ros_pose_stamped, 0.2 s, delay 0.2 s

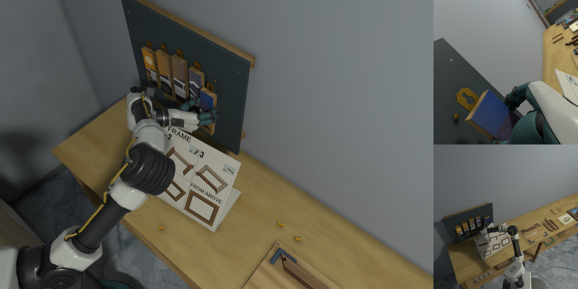R 440 -655 333, 53 -82 -20, -84 -54 1, 51, tips 15 13 124, 23 79 125, 6 78 125, -10 43 56, -22 42 51. Base. Camera -264 -474 1122, 56 -17 -81, -27 -96 2
pose: {position: {x: 0.4398, y: -0.6548, z: 0.3328}, orientation: {x: 0.682, y: -0.367, z: 0.555, w: 0.306}}
gripper: {position: 0.0507}
thumb: {thumb_x: 0.0148, thumb_y: 0.0130, thumb_z: 0.1244}
index: {index_x: 0.0227, index_y: 0.0791, index_z: 0.1251}
middle: {middle_x: 0.0063, middle_y: 0.0782, middle_z: 0.1253}
ring: {ring_x: -0.0101, ring_y: 0.0434, ring_z: 0.0556}
little: {little_x: -0.0220, little_y: 0.0417, little_z: 0.0505}
base: {forward: 0.0000, left: 0.0000, turn_left: 0.000}

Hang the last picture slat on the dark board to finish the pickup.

pose: {position: {x: 0.4671, y: -0.6692, z: 0.3260}, orientation: {x: 0.690, y: -0.364, z: 0.544, w: 0.309}}
gripper: {position: 0.0359}
thumb: {thumb_x: 0.0154, thumb_y: 0.0334, thumb_z: 0.1213}
index: {index_x: 0.0219, index_y: 0.0710, index_z: 0.1241}
middle: {middle_x: 0.0062, middle_y: 0.0646, middle_z: 0.1215}
ring: {ring_x: -0.0104, ring_y: 0.0428, ring_z: 0.0557}
little: {little_x: -0.0214, little_y: 0.0413, little_z: 0.0507}
base: {forward: 0.0001, left: 0.0000, turn_left: 0.000}
